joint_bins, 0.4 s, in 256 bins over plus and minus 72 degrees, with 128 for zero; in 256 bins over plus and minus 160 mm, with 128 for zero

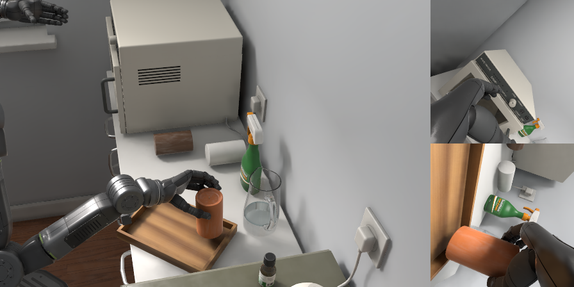R joints -24 22 50 118 -149 40 109, 298 -643 126, 29 -88 -38, 95 32 -1, 60, tips 15 9 124, 21 84 125, 5 83 125, -13 83 122, -28 81 109. L joints 40 27 -13 104 82 -61 65, 514 79 352, -11 -99 -8, -98 10 14, 96, tips 15 12 123, 21 -106 124, 4 -106 125, -13 -107 122, -28 -104 102. Torso joints 329. Camera -470 -1100 1027, 68 39 -62, 52 -85 3

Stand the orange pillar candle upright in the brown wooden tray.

129 124 125 123 127 121 124 120 128 128 128 128 128 128 128 128 128 128 128 128 128 128 128 128 128 128 128 128 128 128 255 128 128 128 128 128 128 128 128 128 128 128 128 128 128 128 128
